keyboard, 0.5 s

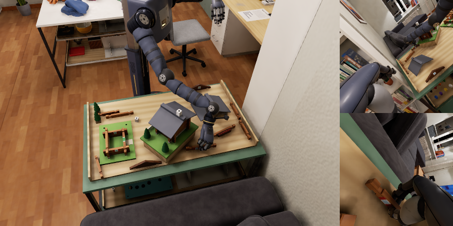R 169 1112 759, -40 91 -6, 14 0 -99, 10, tips 15 33 125, 24 58 125, 7 58 126, -10 41 66, -22 40 59. L 287 765 1513, 2 97 -26, -8 26 96, 96, tips 15 12 123, 21 -106 124, 4 -106 125, -13 -107 122, -28 -104 102. Base. Camera 1144, 0 74 67, 100 1 0

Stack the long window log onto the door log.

R> a6 r47 s15 q1 x10 thumb 2 17 -6 index -3 -10 -3 middle -1 -8 -4 ring 0 0 -5 little 1 0 -3
